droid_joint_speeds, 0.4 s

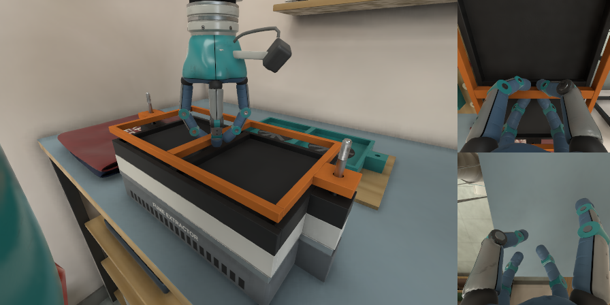R joints 86 44 -59 110 97 -101 121, 398 -115 229, 0 0 -100, 80 -61 0, 20, tips 0 -20 123, 75 0 122, 0 14 124, -32 0 123. L joints 77 83 -77 137 -88 78 -57, 321 288 132, -1 0 -100, -61 -79 1, 17, tips 0 15 123, 15 0 123, 0 -16 123, -16 0 123. Torso joints 426. Base. Head 47 27. Camera 139 67 248, 61 65 -45, 73 -68 0

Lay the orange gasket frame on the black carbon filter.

[0.00, 0.00, 0.00, 0.00, 0.00, 0.00, 0.00, 0.84, 0.000, 0.000, 0.000, 0.000, 0.000, 0.000, 0.000, 0.000, 0.000, 0.000, 0.000, 0.000, -0.05, -0.03, -0.03, 0.00, -0.08, -0.03, 0.02, 0.98, 0.000, 0.000, 0.000, 0.000, 0.000, 0.000, 0.000, 0.000, 0.000, 0.000, 0.000, 0.000, 0.000, 0.000, 0.000, 0.000, 0.00, 0.00]
